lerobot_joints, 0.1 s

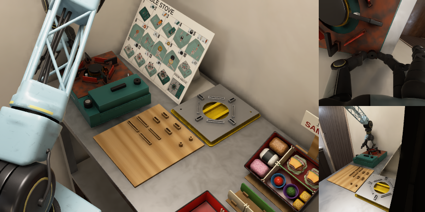R joints -16 58 39 83 -38 49 -105, 660 516 95, -1 9 -100, -98 20 3, 26, tips 0 -26 175, 30 113 166, 0 24 177, -30 114 166. Torso joints 589. Camera -116 -457 969, 61 41 -68, 56 -83 1
{"j1.pos": -15.7, "j2.pos": 57.9, "j3.pos": 38.7, "j4.pos": 82.9, "j5.pos": -37.7, "j6.pos": 49.4, "j7.pos": -104.6, "grip.pos": 17, "thumb_x.pos": 0.0, "thumb_y.pos": -25.6, "thumb_z.pos": 175.5, "index_x.pos": 30.3, "index_y.pos": 113.1, "index_z.pos": 166.1, "middle_x.pos": 0.0, "middle_y.pos": 23.9, "middle_z.pos": 177.4, "ring_x.pos": -30.3, "ring_y.pos": 113.9, "ring_z.pos": 166.1, "t1.pos": 589.5}

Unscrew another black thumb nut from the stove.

{"j1.pos": -17.2, "j2.pos": 57.0, "j3.pos": 36.1, "j4.pos": 82.9, "j5.pos": -34.8, "j6.pos": 48.6, "j7.pos": -94.3, "grip.pos": 6, "thumb_x.pos": 0.0, "thumb_y.pos": -20.6, "thumb_z.pos": 174.5, "index_x.pos": 30.3, "index_y.pos": 120.0, "index_z.pos": 161.1, "middle_x.pos": 0.0, "middle_y.pos": 16.9, "middle_z.pos": 175.4, "ring_x.pos": -30.3, "ring_y.pos": 121.9, "ring_z.pos": 159.1, "t1.pos": 589.5}
